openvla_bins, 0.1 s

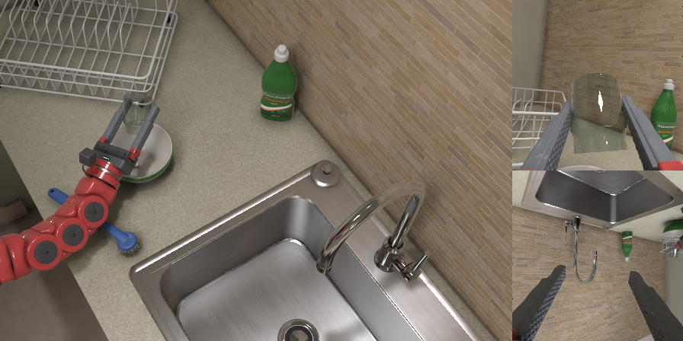R -37 425 802, 34 -53 78, -92 -37 14, 80. L -234 -127 1283, 40 -87 27, 87 28 -41, 58. Camera 2101, 2 -53 -85

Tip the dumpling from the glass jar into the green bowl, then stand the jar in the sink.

128 128 128 128 128 128 255 129 128 128 118 134 119 153
